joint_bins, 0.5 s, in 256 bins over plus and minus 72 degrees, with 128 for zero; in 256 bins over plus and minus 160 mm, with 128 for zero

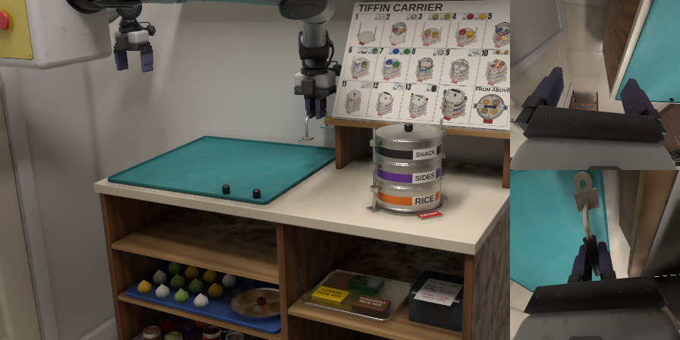R joints 84 33 -115 68 96 -62 28, 624 -283 137, 1 0 -100, 10 -99 0, 15. L joints 54 43 -50 92 64 -103 37, 559 300 239, 0 0 -100, 0 -100 0, 94. Torso joints 491. Base. Camera -860 -1215 532, 76 58 -29, 60 -80 -5

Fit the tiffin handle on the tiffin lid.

145 152 120 182 114 126 169 1 128 128 128 128 128 128 128 255 129 128 128 128
